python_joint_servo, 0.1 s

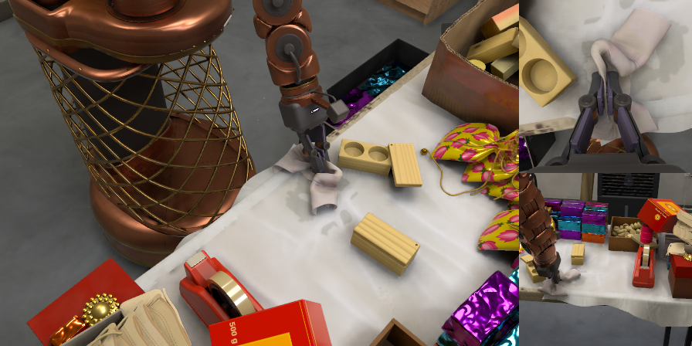R joints 14 11 -5 30 -48 -2 -122, 610 -125 770, 46 -13 -88, -27 -96 0, 2. Torso joints 498. Camera 864 -621 1413, -39 50 -77, 79 62 0
arm.servo_j([0.242, 0.199, -0.084, 0.525, -0.833, -0.029, -2.130])
arm.gripper.move(0.002)
torso.move(0.498)

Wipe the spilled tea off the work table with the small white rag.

arm.servo_j([0.216, 0.224, -0.009, 0.486, -0.904, 0.008, -2.169])
arm.gripper.move(0.000)
